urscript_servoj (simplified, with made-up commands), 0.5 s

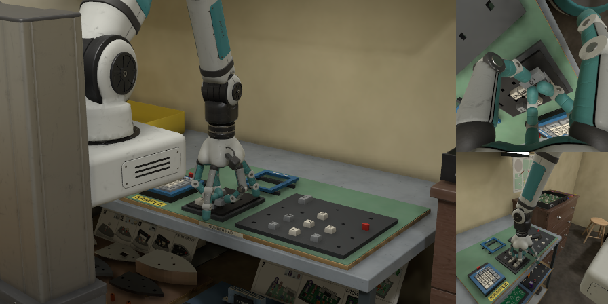R joints -16 39 121 1 20 -81, 476 117 44, 0 0 -100, -10 99 0, 15, tips 0 -16 133, 89 -29 145, 9 13 133, -8 13 133, -89 -29 145. Torso joints 743. Base. Camera -658 -990 640, 69 66 -29, 69 -72 0
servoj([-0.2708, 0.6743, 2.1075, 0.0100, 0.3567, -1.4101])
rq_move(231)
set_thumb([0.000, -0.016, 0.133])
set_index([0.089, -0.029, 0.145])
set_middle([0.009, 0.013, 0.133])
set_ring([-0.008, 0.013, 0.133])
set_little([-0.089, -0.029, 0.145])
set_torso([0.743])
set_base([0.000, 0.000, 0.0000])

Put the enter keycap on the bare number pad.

servoj([-0.2727, 0.7003, 2.0993, 0.0099, 0.3388, -1.4083])
rq_move(255)
set_thumb([0.000, -0.006, 0.125])
set_middle([0.008, 0.005, 0.128])
set_ring([-0.008, 0.005, 0.128])
set_little([-0.090, -0.029, 0.145])
set_base([0.000, 0.000, -0.0003])
